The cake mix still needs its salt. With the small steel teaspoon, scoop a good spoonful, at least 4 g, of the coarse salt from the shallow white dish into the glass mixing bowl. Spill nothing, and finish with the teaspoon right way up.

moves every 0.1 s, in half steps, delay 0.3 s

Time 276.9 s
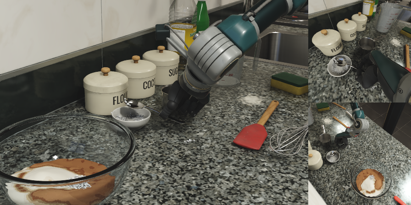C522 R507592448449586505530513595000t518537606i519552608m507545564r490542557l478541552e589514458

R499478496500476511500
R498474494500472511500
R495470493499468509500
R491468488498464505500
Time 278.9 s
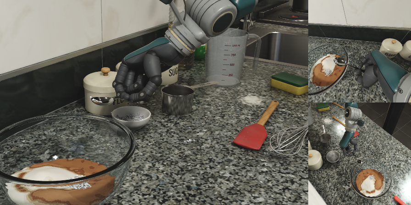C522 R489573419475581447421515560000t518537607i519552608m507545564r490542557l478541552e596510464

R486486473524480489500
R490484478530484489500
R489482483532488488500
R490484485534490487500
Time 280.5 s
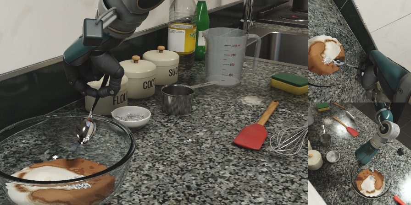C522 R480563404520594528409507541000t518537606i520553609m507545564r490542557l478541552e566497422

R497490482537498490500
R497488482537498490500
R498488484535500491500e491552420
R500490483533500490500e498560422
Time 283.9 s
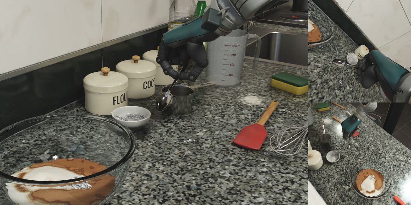C522 R515567436495599516416487553000t518538606i519553609m507545564r490542557l478541552e603510468

R564550546480506510500
R550552537484504508500e574516511
R536552527486502507500e553514506
R524550519486500507500
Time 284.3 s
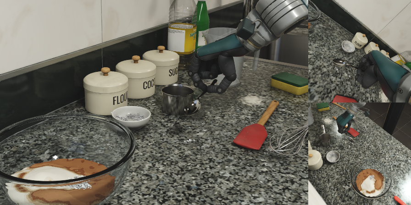C522 R530579448488599502420489559000t519538606i519553608m507545564r490542557l478541552e625516477

R521548516488500507500
R517540511489500506500
R511530507488500507500
R505522502488500507500
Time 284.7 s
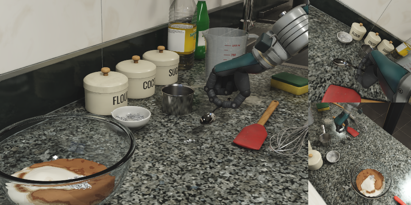C522 R538590455481598491422491562000t519538606i519553608m507545564r490542557l478541552e638518479

R504516500489500506500
R502510499493500505500
R501506497497502503500e496492501
R501502497499500503500e494492500
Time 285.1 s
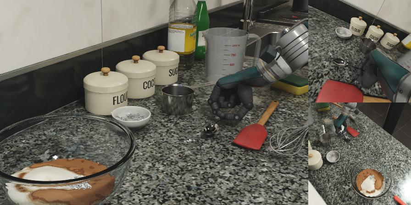C522 R540598457477596482422493562000t519538606i519553608m507545564r490542557l478541552e641518479

hold
hold
hold
hold
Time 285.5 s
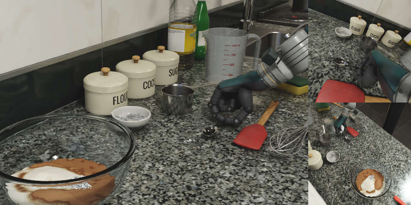C522 R540599456474594479422493563000t519538606i519553608m507545564r490542557l478541552e641518479

hold
R501500497
R500500496
hold
R501498497
Rt500503499i501495497
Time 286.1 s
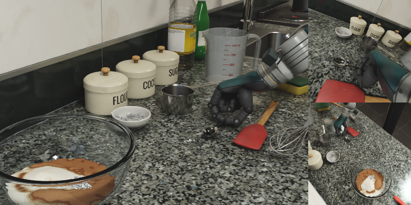C522 R540600456474594478422493563000t519538606i519553608m507545564r490542557l478541552e641518479

hold
Rt500502499i501497498
Rt500501500i500500499
Rt500499500i500501500
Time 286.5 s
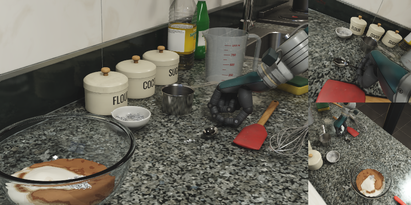C522 R540600456474594478422493563000t519538606i519553608m507545564r490542557l478541552e641518479

Rt500498500i499502500
Rt500497500i499503500
Rt500497500i499503500
Rt500492500i499510500m500499503r500500502l500499502
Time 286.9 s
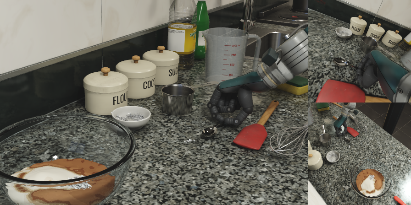C522 R540600456474594478422493563000t519537606i519554608m507545564r490542557l478541552e641518479

Rt499491500i499511499m500498504l501498503
Rt499494500m500499507r500498506l500499502
Rm500500506l501498503
Rm500501505r500500503l501498503
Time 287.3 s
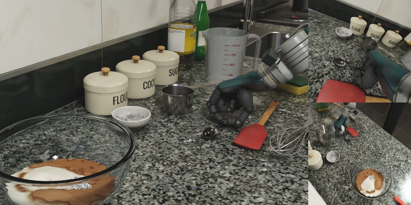C522 R540599456474594478422493563006t519531606i518561608m507544566r490542558l478541553e641518479

Rr500500502
Rr500500502l500500502
Rm500500501
Rr500500502
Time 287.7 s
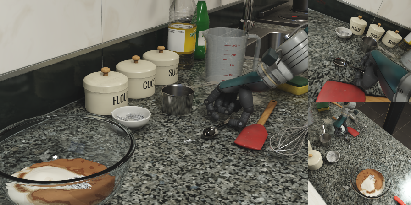C522 R540600456474594478422493563013t518527606i517567607m507544573r490541564l479538557e641518479

Rl500501501
R502496499
R502488499l500501501
R501478497
R500466496
R498462494502494499500
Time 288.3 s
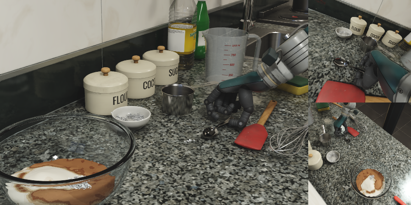C522 R540599456474594478422493563013t518527606i517567607m507544574r490541566l478539559e641518479

R492466490504488500500
R486474486506480500500
R482484481508472499500
R479490478510468498500
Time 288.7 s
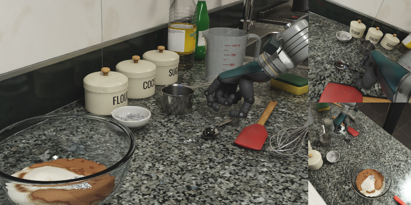C522 R540593456475594478421493561013t518527606i517567607m507544574r490541566l478539559e643517479

R478490476511468500500
R480488475511468500500
R481490477510466498500
R479492478510466498500
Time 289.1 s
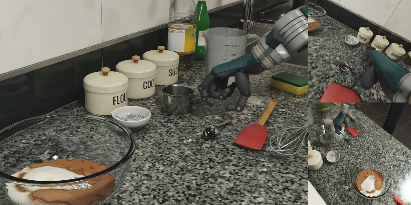C522 R536589453480596480411490545013t518527606i517567607m507544574r490541566l478539559e641515479

R479494478510468498500
R480498475511468500500
R481506477511466500500
R481512477510466498500
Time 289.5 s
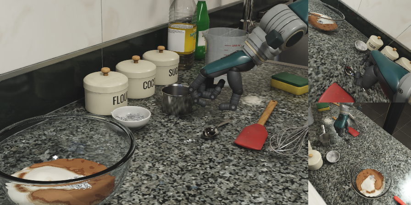C522 R531587448485597483403489520013t518527606i517567607m507544574r490541566l478539559e635514479

R480512475510468498500
R480514475511468500500
R481514477511466500500
R481514477510468498500
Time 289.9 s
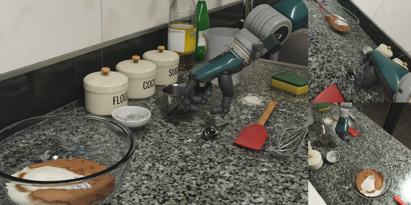C522 R527589443490599487401489494013t518527606i517567607m507544574r490541566l478539559e628514477

R483514477510470498500
R486512480511474500500
R491508486506480500500
R497502491504488499500
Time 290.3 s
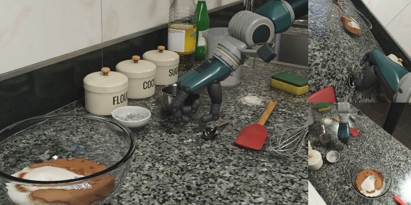C522 R522592439494600493405492469013t518527606i517567607m507544574r490541566l478539559e620516475

hold
hold
hold
hold
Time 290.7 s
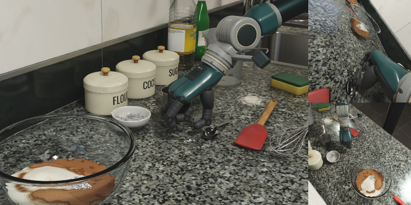C522 R519594436496600497411495455013t518527606i517567607m507544574r490541566l478539559e614517473

R504500499500508500500
R504502499500516500500
R505502496500524500500
R505502496502532499500
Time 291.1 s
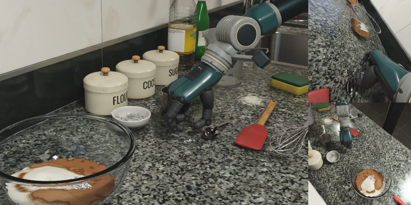C522 R519594436496600498411495454013t518527606i517567607m507544574r490541566l478539559e614517473

R505502496501534497500
R503502497499534498500
R503502497500536500500
R503502497500536500500
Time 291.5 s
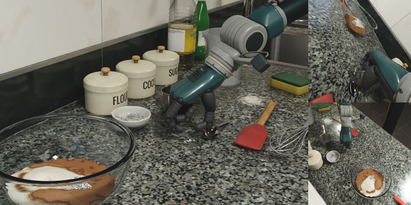C522 R519595436496600499404496471013t518527606i517567607m507544574r490541566l478539559e615517474

R504502499501536497500
R504502499501536497500e481500494
R503502497500534500500
R501502497500532500500
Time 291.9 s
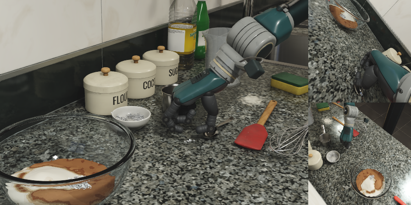C522 R519596436496600499400496497013t518527606i517567607m507544574r490541566l478539559e614517473

R504510500501524497500
R504514499500512500500
R504512499500504500500
R504510499
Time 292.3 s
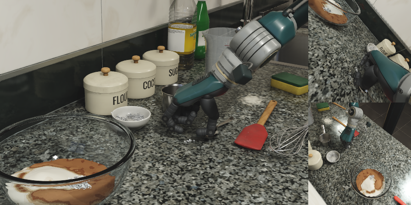C522 R520597436497600500403497523013t518527606i517567607m507544574r490541566l478539559e611517472

hold
hold
hold
R501500497
